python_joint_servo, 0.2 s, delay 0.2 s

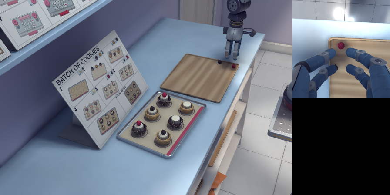R joints 24 13 132 0 35 -119, 644 -156 933, 0 0 -100, -8 100 0, 18, tips 18 -17 146, 18 17 147, -18 17 146, -18 -17 146. Torso joints 385. Camera 328 1240 1743, 39 -69 -60, -88 -46 -5
arm.servo_j([0.416, 0.228, 2.298, 0.000, 0.611, -2.070])
arm.gripper.move(0.018)
arm.move_thumb(0.018, -0.017, 0.146)
arm.move_index(0.018, 0.017, 0.147)
arm.move_middle(-0.018, 0.017, 0.146)
arm.move_ring(-0.018, -0.017, 0.146)
torso.move(0.385)

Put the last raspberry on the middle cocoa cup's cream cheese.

arm.servo_j([0.406, 0.304, 2.319, 0.001, 0.516, -2.223])
arm.move_middle(-0.018, 0.016, 0.146)
